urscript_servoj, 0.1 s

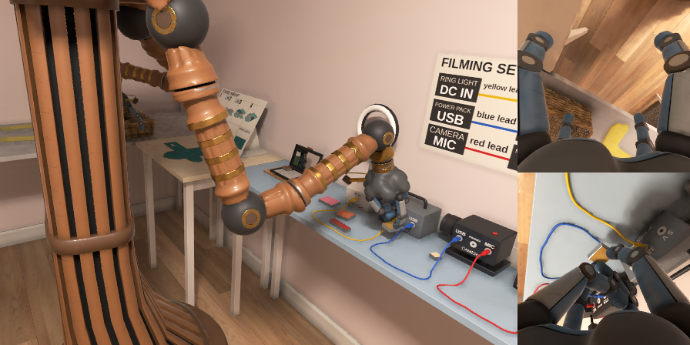R joints 42 16 -38 107 9 -99 6, 689 -340 80, 35 -4 -94, 93 -10 35, 0, tips 0 32 117, 20 0 181, 0 -6 152, -21 0 181. L joints 40 57 86 98 -57 -98 -45, 72 831 107, 0 0 -100, 0 -100 0, 195, tips 0 110 179, 110 0 179, 0 -110 179, -110 0 179. Torso joints 383. Camera -146 -1084 599, 43 83 -35, 90 -44 5
servoj([0.7416, 0.2728, -0.6683, 1.8752, 0.1552, -1.7275, 0.1007]) # right
rq_move(255) # right
set_thumb([0.000, 0.032, 0.117]) # right
set_index([0.020, 0.000, 0.181]) # right
set_middle([0.000, -0.006, 0.152]) # right
set_ring([-0.021, 0.000, 0.181]) # right
servoj([0.7061, 0.9879, 1.5052, 1.7187, -0.9971, -1.7062, -0.7941]) # left
rq_move(0) # left
set_thumb([0.000, 0.110, 0.179]) # left
set_index([0.110, 0.000, 0.179]) # left
set_middle([0.000, -0.110, 0.179]) # left
set_ring([-0.110, 0.000, 0.179]) # left
set_torso([0.383])

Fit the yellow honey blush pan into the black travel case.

servoj([0.7044, 0.2630, -0.7270, 1.9112, 0.1376, -1.7579, 0.1685]) # right
rq_move(254) # right
set_thumb([0.000, 0.033, 0.118]) # right
set_index([0.013, -0.001, 0.178]) # right
set_middle([0.000, -0.009, 0.149]) # right
set_ring([-0.014, 0.001, 0.178]) # right
servoj([0.7052, 0.9882, 1.5048, 1.7206, -0.9978, -1.7075, -0.7947]) # left
